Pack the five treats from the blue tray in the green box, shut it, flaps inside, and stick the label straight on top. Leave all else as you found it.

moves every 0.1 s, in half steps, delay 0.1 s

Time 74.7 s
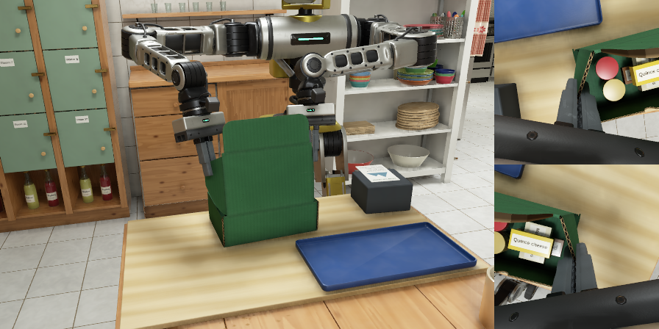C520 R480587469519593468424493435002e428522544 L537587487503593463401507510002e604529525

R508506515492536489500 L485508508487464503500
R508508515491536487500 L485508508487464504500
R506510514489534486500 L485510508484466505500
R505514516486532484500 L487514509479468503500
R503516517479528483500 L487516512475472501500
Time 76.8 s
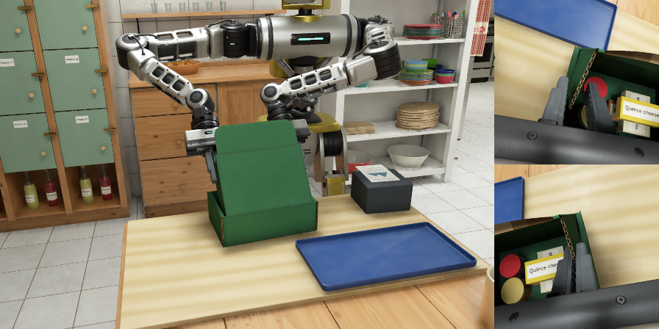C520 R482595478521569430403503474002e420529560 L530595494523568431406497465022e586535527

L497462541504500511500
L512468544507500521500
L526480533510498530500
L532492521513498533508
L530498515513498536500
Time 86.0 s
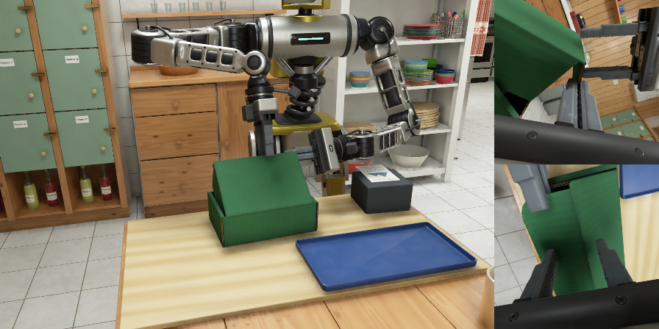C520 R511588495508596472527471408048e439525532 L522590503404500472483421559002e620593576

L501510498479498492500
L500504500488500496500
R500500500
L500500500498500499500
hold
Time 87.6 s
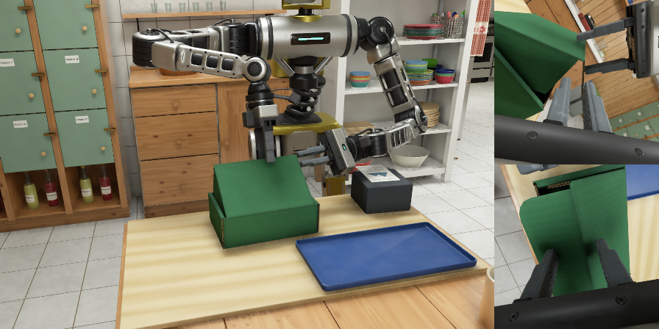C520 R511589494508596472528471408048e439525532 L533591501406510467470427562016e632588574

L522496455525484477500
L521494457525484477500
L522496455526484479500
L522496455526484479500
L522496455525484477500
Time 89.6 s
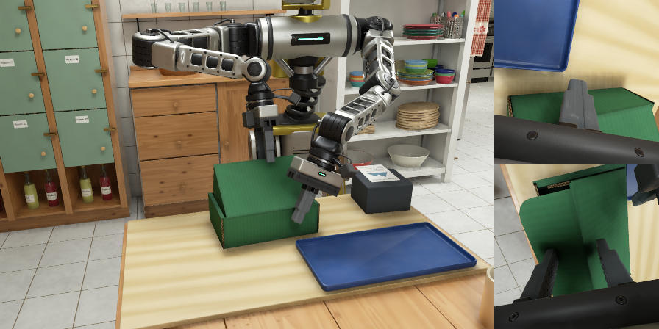C520 R511590494509596472528471408049e439525532 L523613458459587472413454483000e584556533

L488506523
L490502524500500500500
L495500515
hold
L495502506
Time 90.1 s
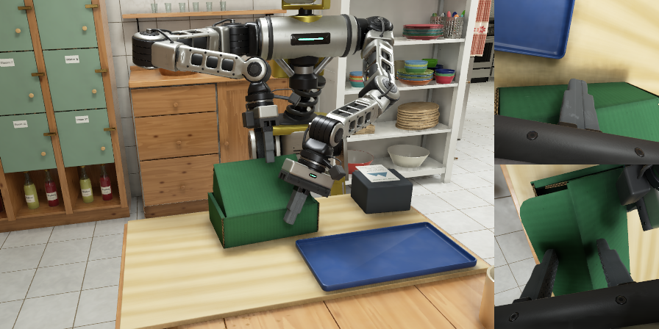C520 R511590494508596472528471408049e439525532 L521613462460587472413454482000e588559534

hold
R502502496
R503510495495500497500
R503518490490500497500
R504524487490500497500
R507524481490500497500
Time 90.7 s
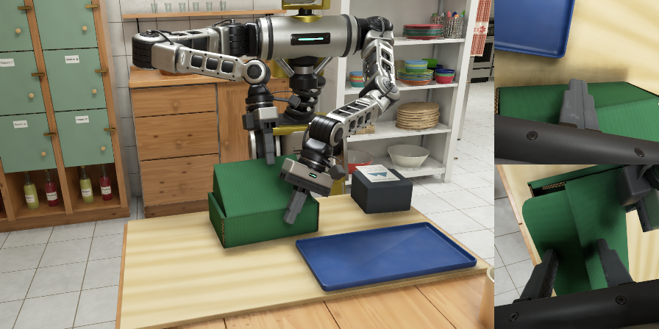C520 R511592493509595469528468410049e439527532 L521613462460587471413454482000e588559534

R506524483491500496500
R504520488489500495500
R501516494488500496500
R501514498488500496500
R500512500487500496500
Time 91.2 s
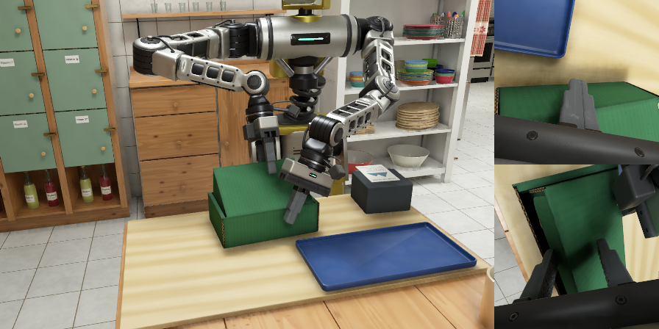C520 R512597491512591461527460413049e438530532 L521613462460587471413454482000e588559534

R499512502487500496500
R499510502488500496500
R499510502488500496500
R497510505488502496500
R498508508488502496497e495504506 L496502504
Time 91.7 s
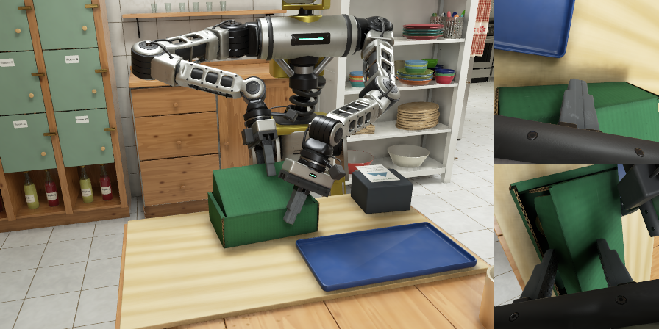C520 R512599492514586452525450417049e436533535 L521614463460587472413454482000e588559534

R497508510498500499509
R497508510508500502500
R498506508518500504500
R497506510527500509507
R496506507529500510500
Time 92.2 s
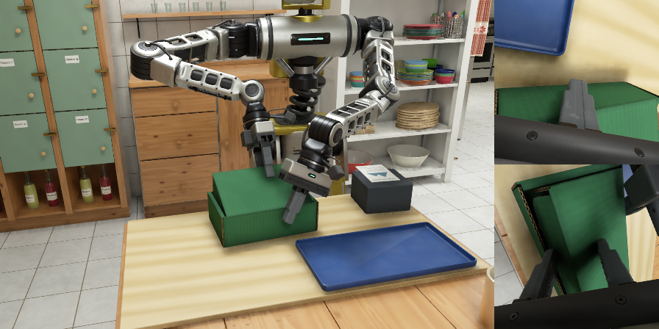C520 R511601494513589457526455415056e437531534 L520614463460587472413454482000e588559535

R496506507529500510500
R497508510530500508500
R496510512531500509508
R496516513529500510500
R496522513525500508500
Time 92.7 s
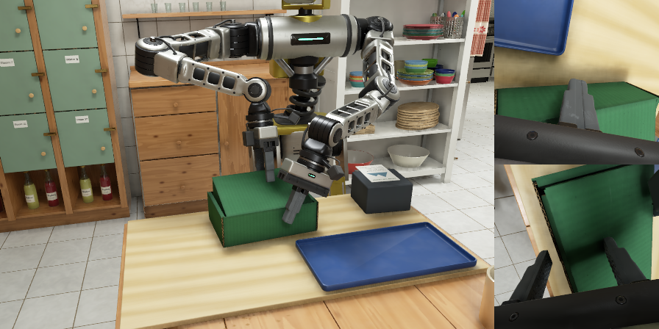C520 R510602497506598482528481406065e442530529 L520614463460587472413454482000e588559535

R496530513520500505500
R498528508512500504500
R499518506505500503500
R499508502
R499504502
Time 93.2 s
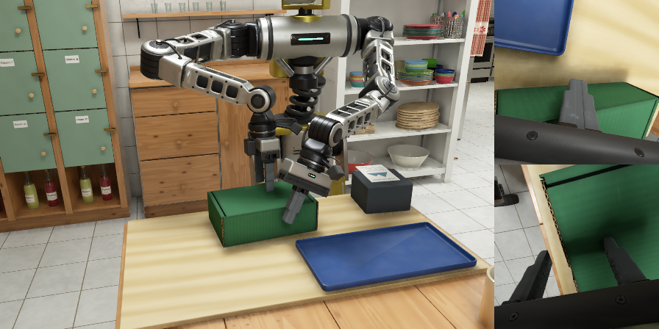C520 R510608499502600493529493404065e444532527 L520614463460587472413454482000e588559535

hold
R499502502 L500500500
R497484501 L510482503
R496462498503502499460 L521462504500500500530
R488446483503510490460 L531442509496500507500
R474444467504518482460 L535434520491502518500
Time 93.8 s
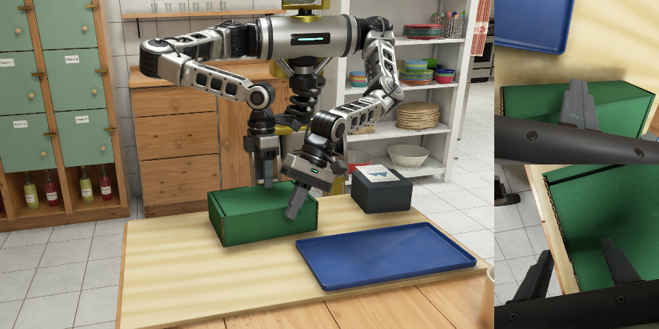C520 R509603498503600495528494404029e442529529 L523608464459587472413453482012e596560534

R465454458504522478476 L531448527486502524500
R464464455505524476500 L521466529482502531500
R461470453506524474500 L518476531481502533500
R461472453506524474500 L518476536481502533500
R462472454504524473500 L521476544481500533500
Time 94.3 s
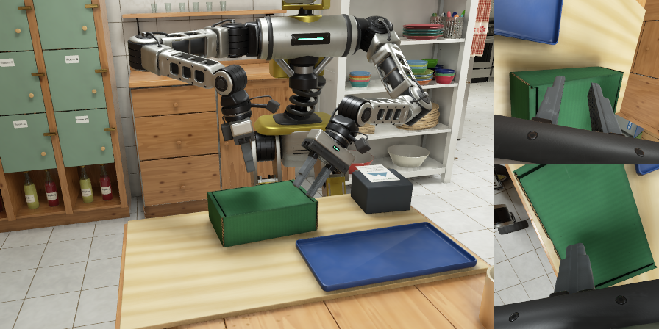C520 R499592487524597497505495400000e433528538 L531596471438568461428431492030e617572544

R462472454504524475500e484494519 L526474551482496536500
R469476460504520479500 L530474560483492534500
R477482470503516486500 L534474566483490534500
R486490484502508492500 L538474571486488533500
L542476572486486533500
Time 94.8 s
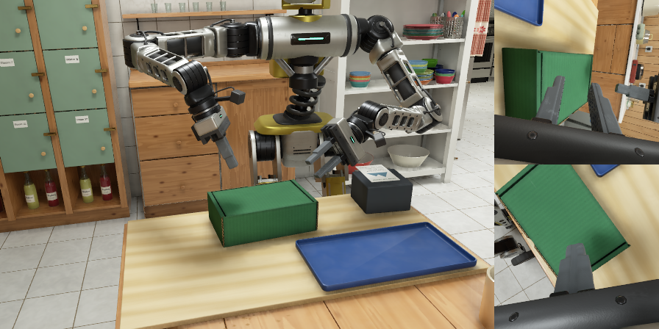C520 R491585477541591494486499401000e430527541 L539589487424539447454411501030e633584567

L549484576487482531500
R502500501500500500500 L555494577490476529500
L562504578492472525500
L567510576495470524500
L570516575496470522500e483490659
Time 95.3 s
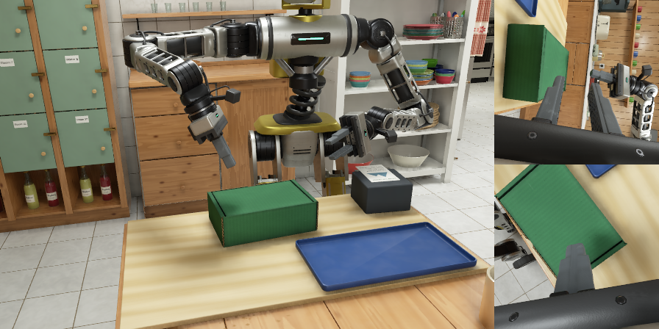C520 R491585477542591494486500401000e430527541 L554587507430513429478402503030e638589606

L572522574496468521500e478474652
L573532572497464519500
L574544571501464516500
L574556566503464513500
L572566561504464509500
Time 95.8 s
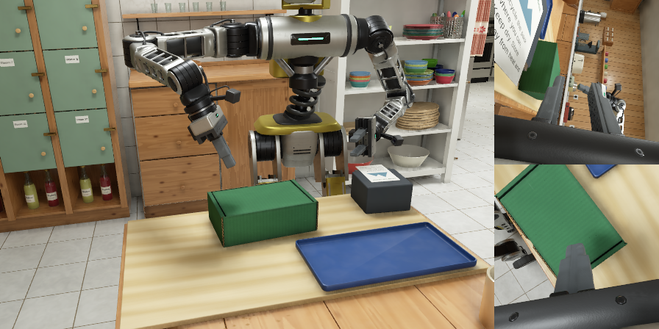C520 R491585477542591494486500401000e430527541 L574594527454502411495400501030e636577638

L560562550504468504500
L544550538505476503500
L526532520504486502500
L510516507
hold
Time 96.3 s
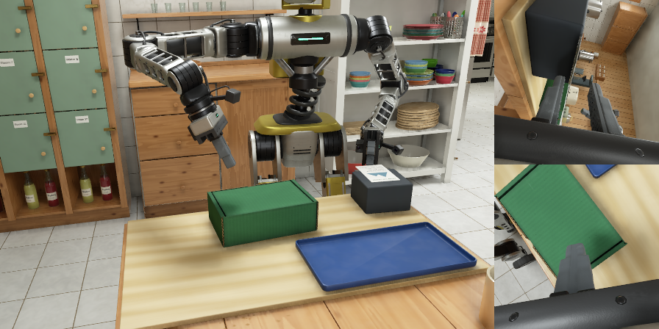C520 R491585477542591494486500401000e430527541 L587606537473503404499400497030e634572646

hold
L500500500
hold
hold
L501500498
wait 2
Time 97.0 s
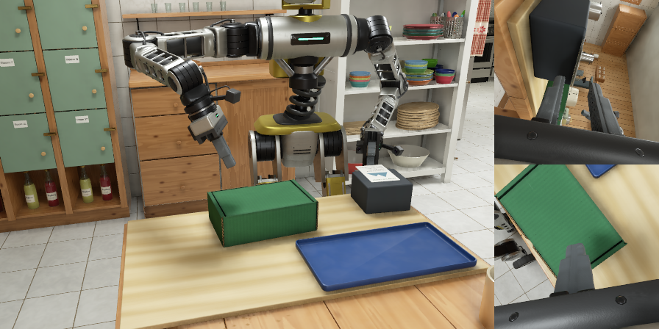C520 R491585477542591494486500401000e430527541 L587606537473504404499400497030e634573646

hold
L497500487
L495502475
L491502464
L490502462
L490502466
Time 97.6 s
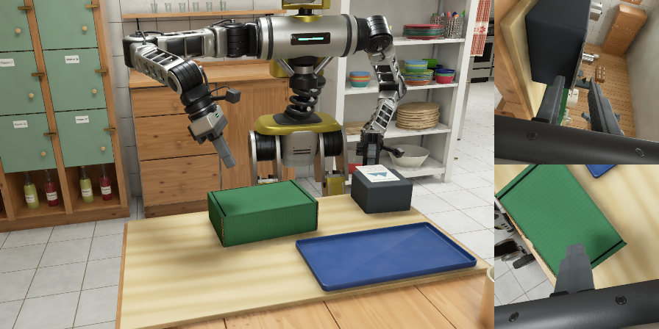C520 R491585477542591494486500401000e430527541 L585607531473503404499400497030e630578642

L492502471
L495500484
L498500495
Le494500504
L502500501500500500470
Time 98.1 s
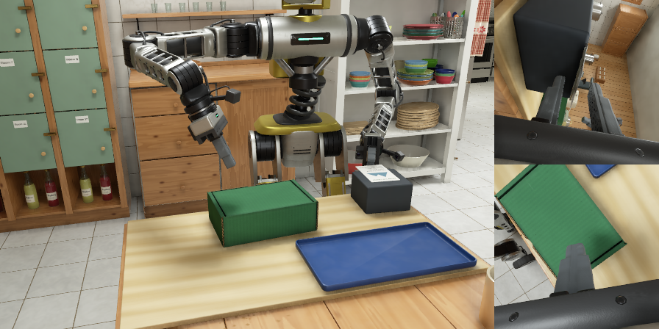C520 R491585477542591494486500401000e430527541 L584607526473503404499400497030e627581640

hold
L500500500
hold
hold
hold
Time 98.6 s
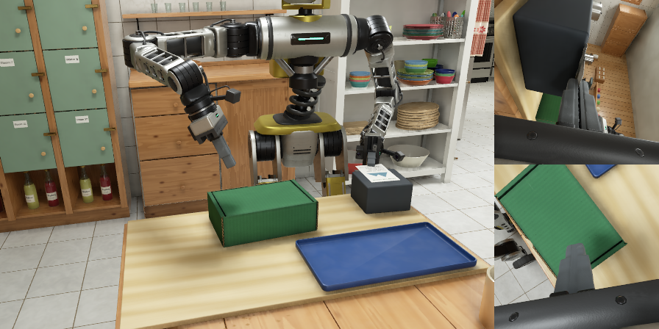C520 R491585477542591494486500401000e430527541 L584607526473503404500400497000e627581641

L498488508
L498472517
L498450517
L496432507
L484424492501510498500
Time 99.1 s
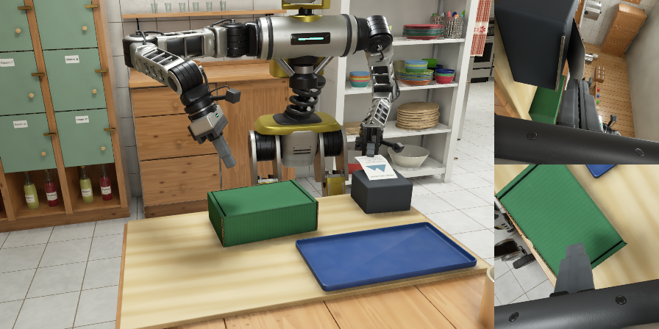C520 R491585477542591494486500401000e430527541 L583597529473504404499400496000e624577647

L470428479501520498500
L461456467503528499500
L453484461503534499500
L448498461503536499500e566532408
L448502461503538499500e572524395
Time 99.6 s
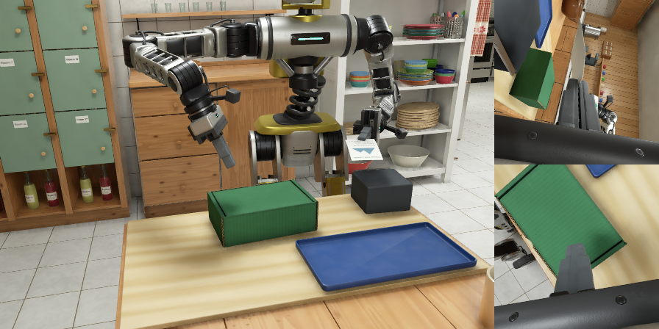C520 R491585477542591494486500401000e430527541 L572587520449506414497400495000e629585634

L448502461504538497500e572512386
L450500462504536497500e572500379
L449502463504536497500
L451504464504538497500
L454504462506536496500e548462368
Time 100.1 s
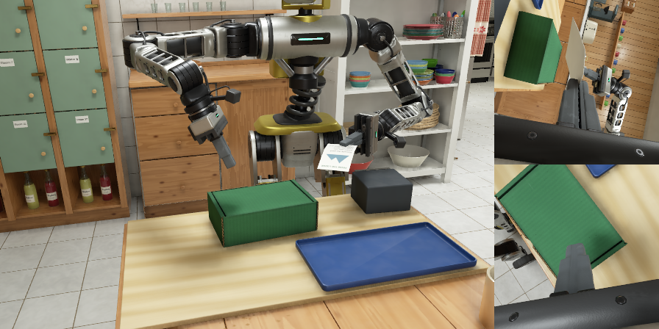C520 R491585477542591494486500401000e430527541 L557587510423509437493400494000e647583600

L457504461506534496500e509480393
L453502463504536497500
L453500463504538497500
L453498463503538499500
L453498463503536499500
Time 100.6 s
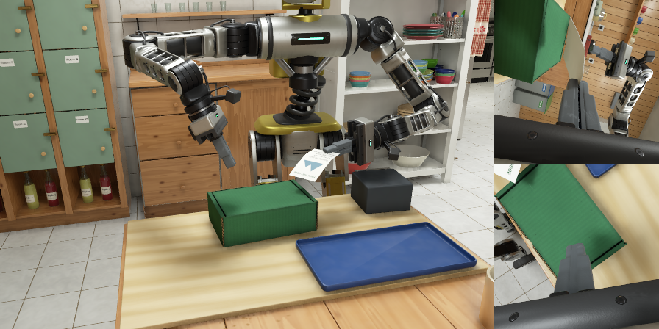C520 R491585477542591494486500401000e430527541 L545587500406513467488401494000e640583575

L453500465504536497500
L454502466504536496500
L455502464504536497500
L451504464504534497500
L437518464504528497500
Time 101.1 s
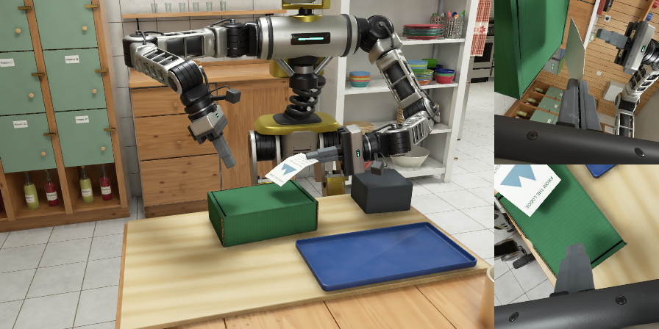C520 R491585477542591494486500401000e430527541 L532587491401515501485401496000e622579553

L428534464504518497500
L441544475501508498500
L464544487
L486542493
L496536496
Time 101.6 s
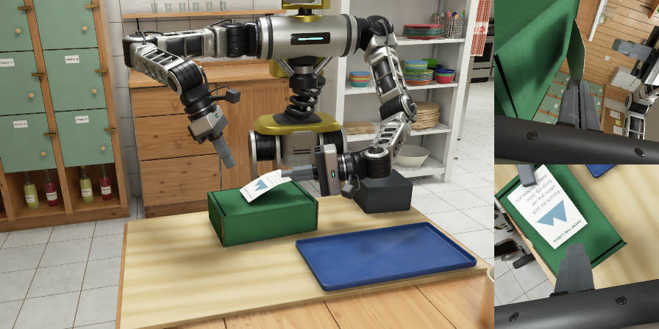C520 R491585477542591494486500401000e430527541 L519597486402516510484401496000e604574544

L501522498
L500508500
hold
hold
R510518503
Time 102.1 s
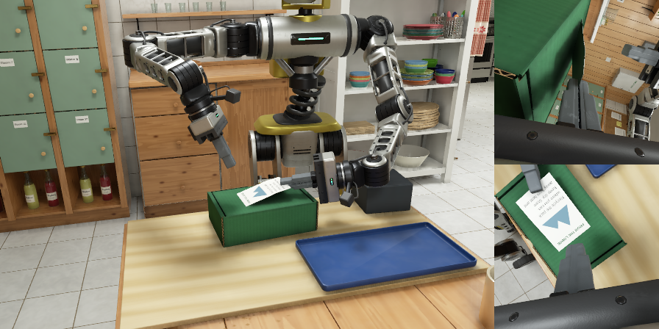C520 R491585477542591494486500401000e430527541 L518600485402516510483401496000e602574544

R521538506
R533560510
R539570511500498500500
R537566512
R525554508
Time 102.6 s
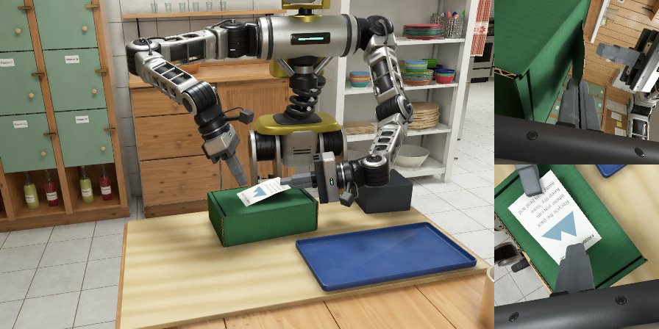C520 R499600479542591495487500401000e434532537 L518600485402516510483401496000e602574544

R512544504
R504534500
R500518500
R496512500
hold
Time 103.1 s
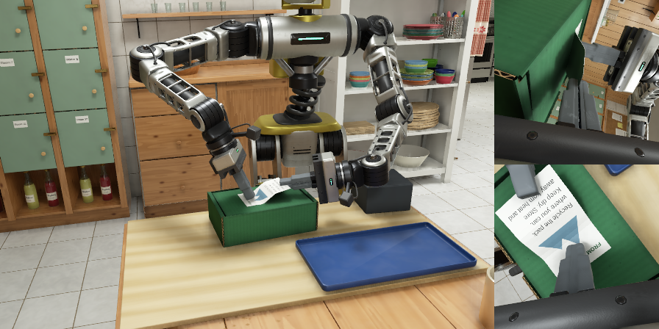C520 R501606479543590494487500401000e435535536 L518600485402517509483402497000e602574544

hold
hold
L504494500502502501513
L507488499
L519488498
L533490496
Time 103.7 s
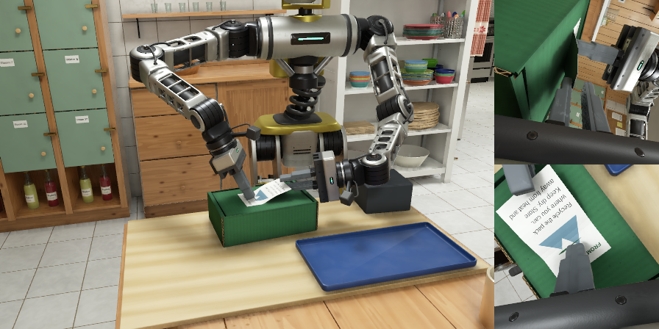C520 R501606479543590494487500401000e435535536 L519599485402517510483402496013e604574544

L542482496
L545470496
L547448496500500500500
R497508501 L547430499498500499540
R505494503 L550424507496500494540
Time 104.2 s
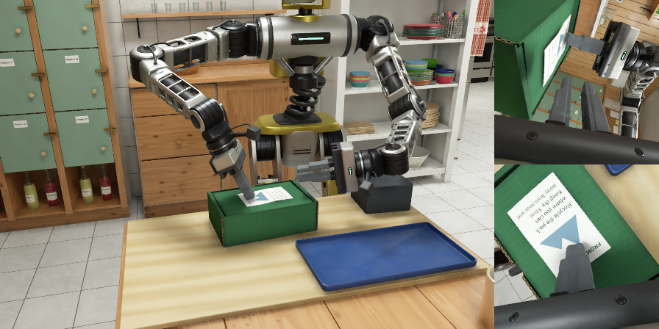C520 R501606479543590494487500401000e435535536 L531589484402517509483402496013e616573545

R519480507 L552426517496498489540
R540480513 L553430529494498486531
R551496519e515494483 L553434533492500485500
R537516512 L543448526496500487500
R514524503 L530464517496500491500
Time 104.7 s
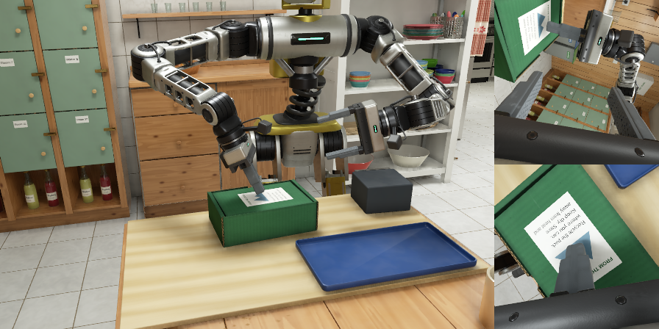C520 R510604482542591494487500401000e438534533 L545570490405529507471404502080e635566548

R502520501 L513482509497500496500
L504494504
hold
R499508502
R507494504
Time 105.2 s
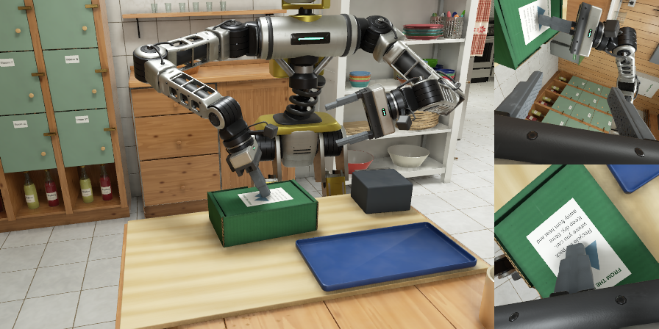C520 R511606482542590494487499401000e438535533 L548567492405532506468405503080e638565549

R519480507
R538480513
R547496517
R535516511
R513526504
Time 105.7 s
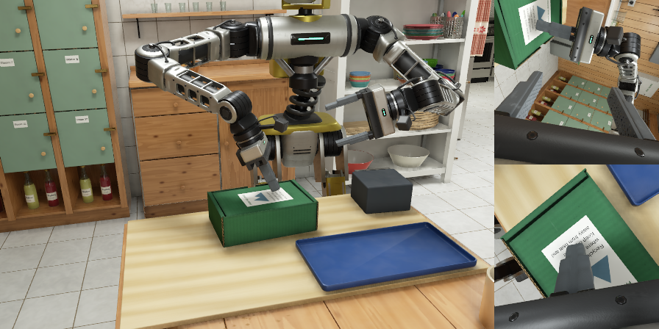C520 R519604485542591494487500401000e441535530 L548567492405532506468405503080e638565549

R502520501
R499510502
hold
hold
hold
R497486501
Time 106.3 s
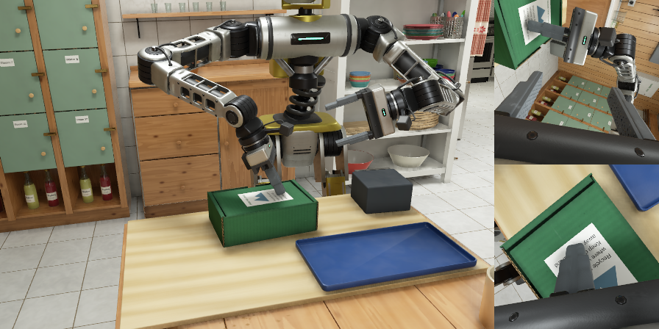C520 R520606485542590494487499401000e441535530 L548567492405532506468405503080e638565549

R491462500502500501540
R463440493500502500540
R434436489500506500540
R412446483500510500540
R403458480500510500500
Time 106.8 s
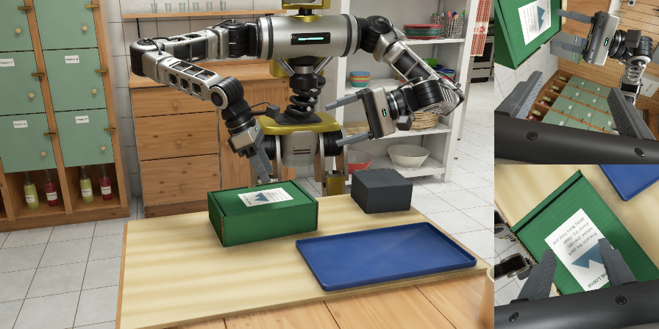C520 R507593483541591492483500402080e433530537 L548567492405532506468405503080e638565549

R400464481500510500500e461480547
R400464481500510500500e467480544
R400464481502510501500
R403466483502510501500
R419472487500508500500
